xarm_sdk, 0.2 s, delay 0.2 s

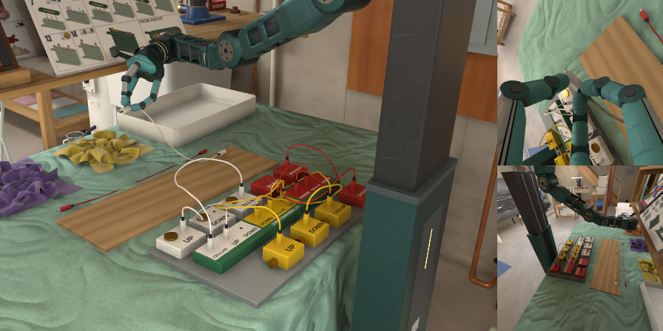R 588 123 1081, -13 70 -70, 13 -69 -71, 12, tips 0 -23 153, 9 5 149, -9 5 150. Base. Camera -465 1075 1549, 53 -74 -42, -81 -59 2
arm.set_servo_cartesian([588.5, 123.1, 1080.5, -134.6, -0.2, 10.8])
arm.set_gripper_position(71)
arm.move_thumb(0.0, -23.2, 152.6)
arm.move_index(8.5, 4.9, 149.5)
arm.move_middle(-9.0, 5.2, 149.6)
base.move(0.0, 0.0, 0.0)

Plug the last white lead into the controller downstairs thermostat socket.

arm.set_servo_cartesian([582.5, 123.0, 1079.8, -136.9, -3.2, 11.9])
arm.set_gripper_position(0)
arm.move_index(-4.0, -1.8, 141.2)
arm.move_middle(2.4, 0.0, 142.6)
base.move(-0.1, 0.0, 0.0)
